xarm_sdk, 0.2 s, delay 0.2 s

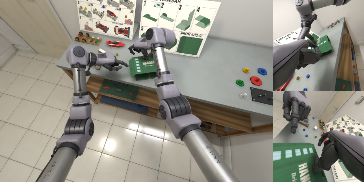R 723 -40 854, 9 11 -99, 59 80 14, 24, tips 16 19 108, 23 73 110, 5 44 75, -11 40 66, -27 38 59. L 633 86 846, 3 -37 -93, -30 88 -36, 0, tips 33 -78 95, 26 -110 122, 5 -40 64, -11 -37 59, -27 -36 55. Base. Head -3 64. Camera 222 -3 1401, 44 -2 -90, -5 -100 0
right.set_servo_cartesian([722.9, -39.6, 853.9, 171.8, 0.1, 143.7])
right.set_gripper_position(214)
right.move_thumb(15.8, 19.3, 107.6)
right.move_index(23.3, 73.4, 109.9)
right.move_middle(5.0, 43.6, 74.7)
right.move_ring(-11.3, 39.8, 66.1)
right.move_little(-27.1, 37.7, 59.5)
left.set_servo_cartesian([633.1, 85.6, 846.1, -158.8, -4.8, -163.3])
left.set_gripper_position(0)
left.move_thumb(32.6, -78.0, 94.8)
left.move_index(26.4, -110.1, 121.5)
left.move_middle(5.0, -39.9, 63.6)
left.move_ring(-11.2, -37.4, 58.9)
left.move_little(-26.9, -36.3, 54.6)
base.move(0.0, 0.0, 0.0)
head.move(-3.1, 64.1)

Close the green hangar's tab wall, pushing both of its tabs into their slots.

right.set_servo_cartesian([722.4, -38.5, 850.9, 171.7, 0.1, 143.7])
right.set_gripper_position(211)
right.move_thumb(16.0, 20.3, 108.5)
right.move_index(23.4, 73.4, 109.9)
right.move_middle(5.0, 43.6, 74.8)
right.move_ring(-11.2, 39.9, 66.0)
right.move_little(-27.0, 37.7, 59.4)
left.set_servo_cartesian([645.6, 59.3, 827.0, -158.9, -4.7, -163.3])
left.move_thumb(32.6, -77.8, 94.1)
left.move_index(26.0, -109.3, 121.5)
left.move_middle(5.0, -39.9, 63.5)
left.move_ring(-10.9, -36.7, 59.7)
left.move_little(-26.6, -36.4, 54.5)
base.move(0.1, -0.2, 0.0)
head.move(-3.2, 64.1)
